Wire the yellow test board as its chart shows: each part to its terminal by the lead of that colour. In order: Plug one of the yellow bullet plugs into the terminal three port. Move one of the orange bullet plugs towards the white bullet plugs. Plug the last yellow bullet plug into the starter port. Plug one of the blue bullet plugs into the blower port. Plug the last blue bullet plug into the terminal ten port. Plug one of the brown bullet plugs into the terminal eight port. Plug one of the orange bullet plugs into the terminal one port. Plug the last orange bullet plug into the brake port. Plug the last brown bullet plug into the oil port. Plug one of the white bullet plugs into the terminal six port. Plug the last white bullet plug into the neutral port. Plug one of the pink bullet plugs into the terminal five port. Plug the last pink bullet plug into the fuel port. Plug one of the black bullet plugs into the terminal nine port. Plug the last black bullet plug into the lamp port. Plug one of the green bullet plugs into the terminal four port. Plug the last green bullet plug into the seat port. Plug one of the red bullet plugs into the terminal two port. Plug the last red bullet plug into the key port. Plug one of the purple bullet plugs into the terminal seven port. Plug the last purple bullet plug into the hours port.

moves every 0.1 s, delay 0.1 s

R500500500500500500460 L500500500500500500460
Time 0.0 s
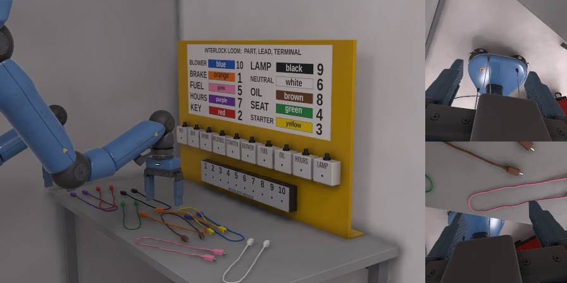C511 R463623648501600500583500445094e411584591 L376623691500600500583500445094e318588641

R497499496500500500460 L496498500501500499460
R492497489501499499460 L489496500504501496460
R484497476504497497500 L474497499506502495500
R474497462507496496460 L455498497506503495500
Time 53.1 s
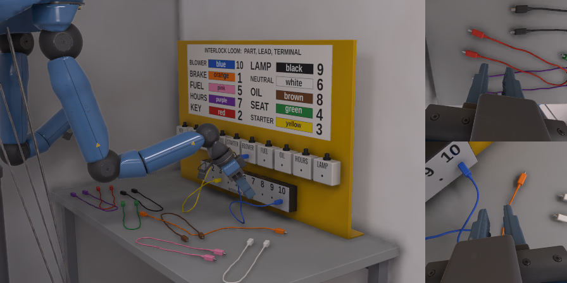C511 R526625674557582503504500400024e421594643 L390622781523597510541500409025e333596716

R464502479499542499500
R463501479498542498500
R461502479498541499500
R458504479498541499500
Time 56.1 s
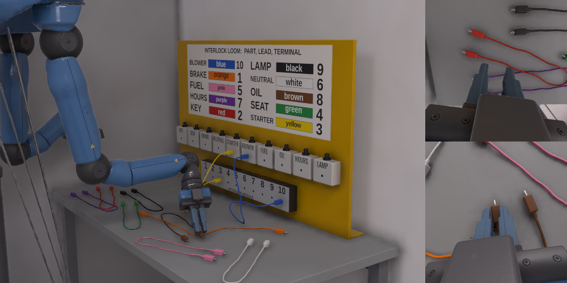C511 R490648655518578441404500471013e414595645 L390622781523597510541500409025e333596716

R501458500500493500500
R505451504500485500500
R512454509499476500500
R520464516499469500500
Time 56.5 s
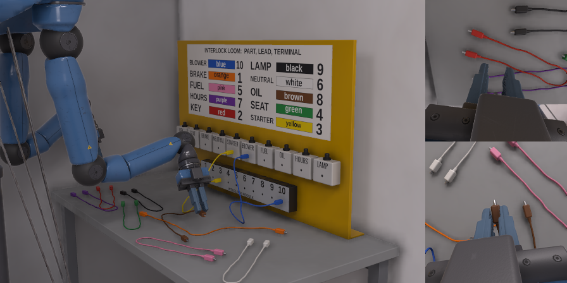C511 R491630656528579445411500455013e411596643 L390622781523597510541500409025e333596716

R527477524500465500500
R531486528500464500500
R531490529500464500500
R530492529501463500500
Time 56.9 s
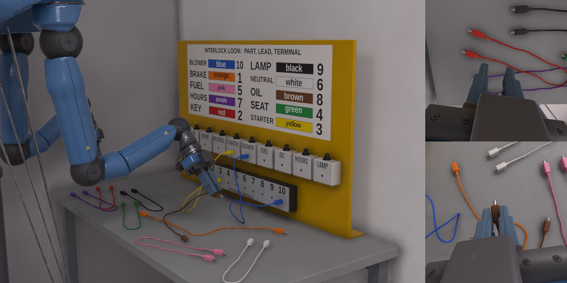C511 R503620666551579465445499416013e410596643 L390622781523597510541500409025e333596716

R528492529501463500500
R527491529501463499500
R528492530501464500500
R529493531501464500500
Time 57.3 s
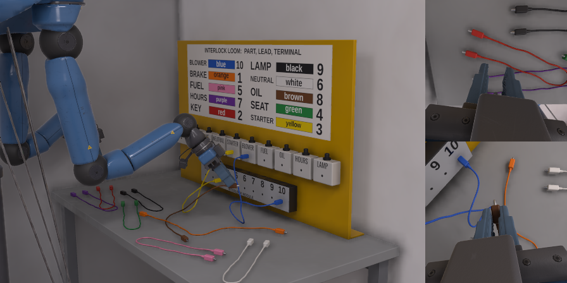C511 R515617679562579498498499400013e412595643 L390622781523597510541500409025e333596716

R530493533501465500500
R530501535501469500500
R530514537500474500500
R522529535500482500500
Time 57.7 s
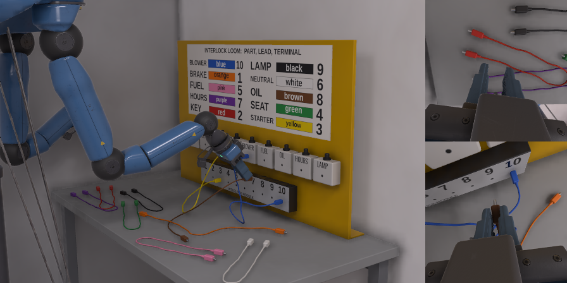C511 R529616695555579528546500411013e425592646 L390622781523597510541500409025e333596716

R510540530
R500540522
R496529514500500500500
R496516508
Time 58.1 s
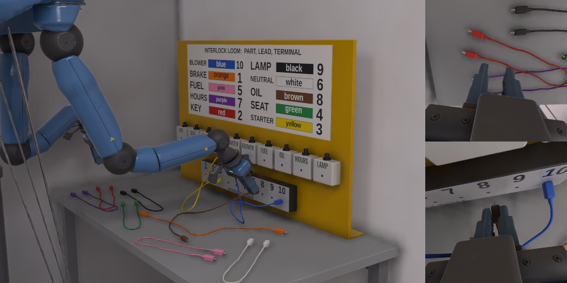C511 R533632706551579534556500417013e431589651 L391622781523597510541500409025e333596716

R498507503
R499502500
hold
hold
R505500503
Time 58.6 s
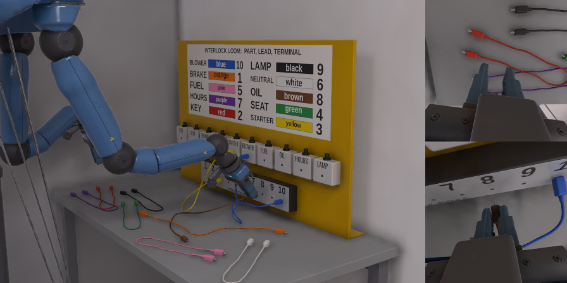C511 R532635708551579534556500417013e431589651 L390622781523597510541500409025e333596716

R510500506
R510500507
R509500506
R510500507
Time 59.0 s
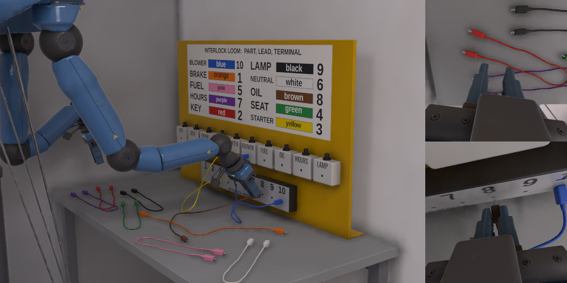C511 R535635710551579534556500417013e435588653 L390622781523597510541500409025e333596716

R513498508
R516499509
R514500507
R511500506
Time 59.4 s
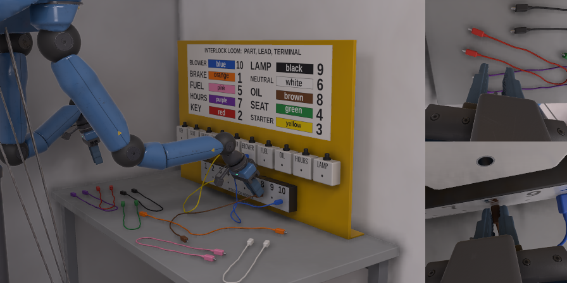C511 R538635712549580533556500417013e439585656 L390621781524597511541500409025e333596716

R511500505
R506500502
R501500499
R500500499
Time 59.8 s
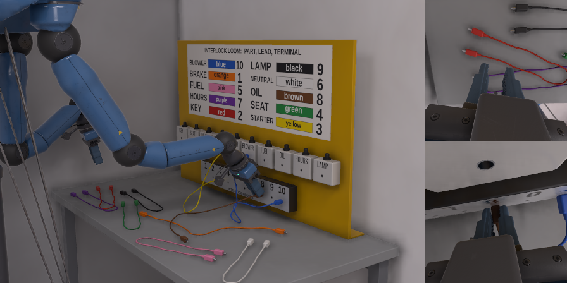C511 R538635712550580533556500417013e439585656 L390621781523597510541500409025e333596716

hold
hold
hold
hold
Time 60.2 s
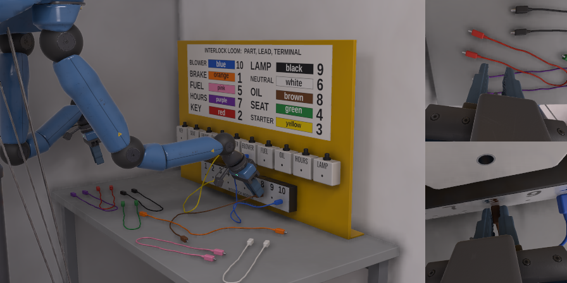C511 R538635712551579534556500417013e437586655 L390622781523597510541500409025e333596716

hold
R501499499500500500511
hold
hold
hold
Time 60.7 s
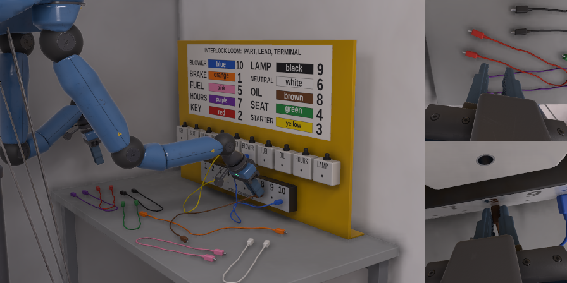C511 R538635712550579534556500417013e437586655 L390622781523597510541500409025e333596716

hold
hold
R495498498
R489493493
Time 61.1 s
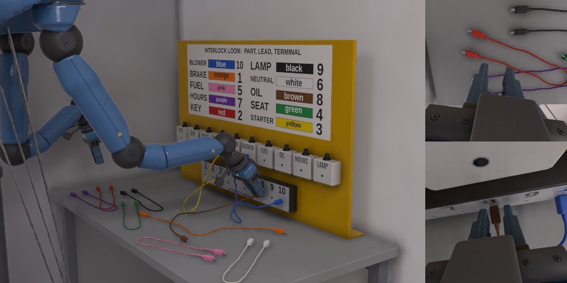C511 R538635711551579534556500417024e437586655 L390622781523597510541500409025e333596716

R478487485500501500500
R466478477500503500500
R460473468500509500500
R463473461500518500500
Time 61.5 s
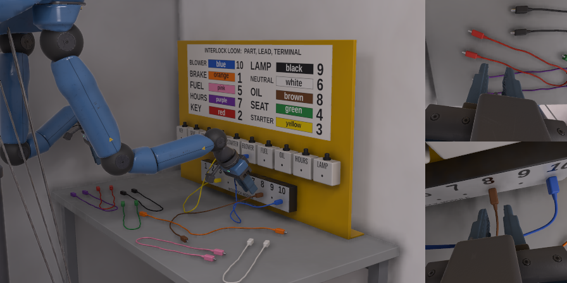C511 R529629705551579533554500416024e428591649 L391622781523597510541500409025e333596716

R484482458500526500500
R516496456500531500500
R538506457500534500500
R545510459499535500500
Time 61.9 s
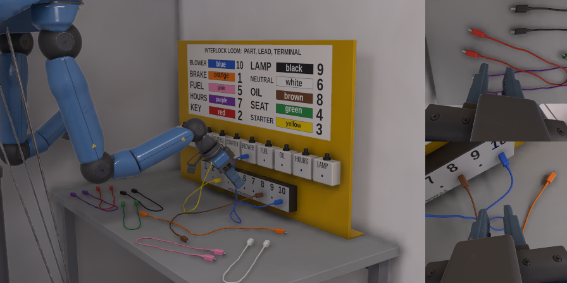C511 R522621687560579513521500402024e418594645 L390622781523597510541500409025e333596716

R546511460499534501500
R545511460500533500500
R537519464500530499500
R526533474499525500500
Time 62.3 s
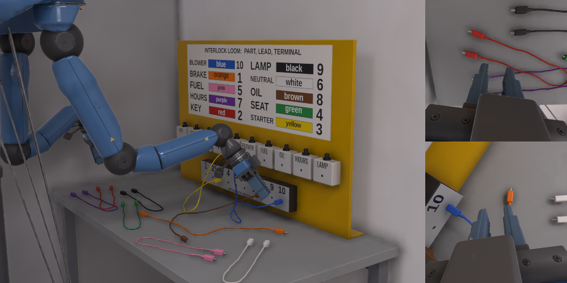C511 R543626669558579482470500405024e435588650 L391622781523597510541500409025e333596716

R515538485499517500500
R505530495500508500500
R500519499
hold
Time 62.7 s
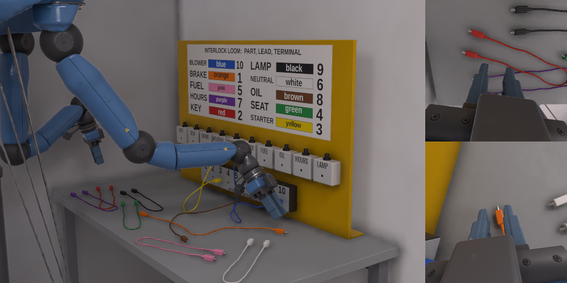C511 R550640661552579467446500416024e446582653 L391622781523597510541500409025e333596716

R499501500
hold
hold
R499506500501497502500
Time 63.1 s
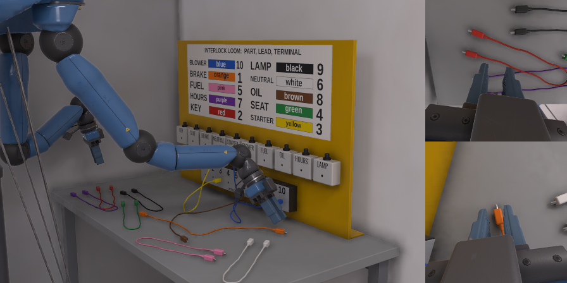C511 R550642661552579467446500416024e446581653 L390622781523597510541500409025e333596716

R497512500503494504500
R497515500503495504500
R499513500502496503500
R500508500
